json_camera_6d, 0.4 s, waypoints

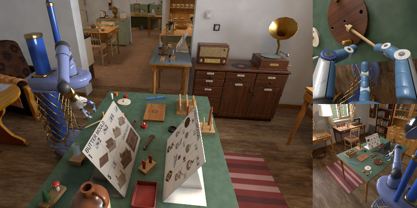R -436 61 1302, 41 63 66, -73 66 -18, 40, tips 0 -25 148, 26 15 147, -26 15 147. Base. Camera 801, 1 -87 -49
{"arm": {"position": [-0.436, 0.061, 1.302], "rotation": [0.551, 0.411, -0.727, -0.728, 0.662, -0.177], "gripper": 0.040, "thumb": [0.000, -0.025, 0.148], "index": [0.026, 0.015, 0.147], "middle": [-0.026, 0.015, 0.147]}, "base": [0.000, 0.000, 0.000]}

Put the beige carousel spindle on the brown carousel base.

{"arm": {"position": [-0.436, 0.062, 1.302], "rotation": [0.551, 0.410, -0.726, -0.728, 0.663, -0.178], "gripper": 0.027, "thumb": [0.000, -0.004, 0.137], "index": [0.026, 0.015, 0.147], "middle": [-0.026, 0.015, 0.147]}, "base": [0.000, 0.000, 0.000]}
